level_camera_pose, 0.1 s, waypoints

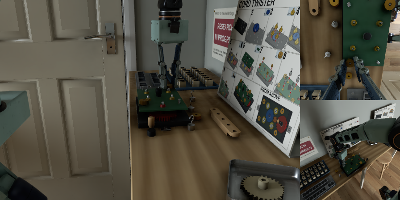R 54 196 808, -1 100 1, -93 -1 -36, 22. Base. Camera 261, -1 30 95, 100 2 0
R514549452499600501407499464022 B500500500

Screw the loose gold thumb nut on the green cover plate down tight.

R514549452499600501407499464034
